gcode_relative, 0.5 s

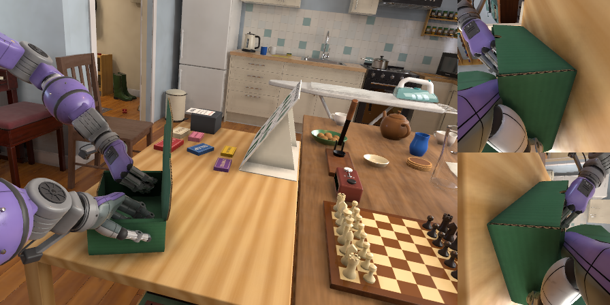R 526 -137 819, 79 -10 -60, 12 99 0, 4, tips 9 36 122, 21 54 123, 5 56 123, -13 57 122. L 555 80 811, 79 -6 -61, 9 100 3, 4, tips 11 -34 124, 20 -52 123, 5 -53 124, -13 -53 121. Base. Camera 472 -699 1230, 33 87 -36, 94 -32 11

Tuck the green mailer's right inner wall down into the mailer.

T1 G91 G1 X-0.4 Y0.3 Z-7.3 A1.5 B-1.7 C1.8 S0.0
T1 M100 (thumb) -1.1 -8.0 4.7
T1 M100 (index) -0.6 4.0 2.7
T1 M100 (middle) 0.0 2.8 2.0
T2 G91 G1 X0.0 Y0.0 Z0.0 A0.0 B0.0 C0.0 S0.0
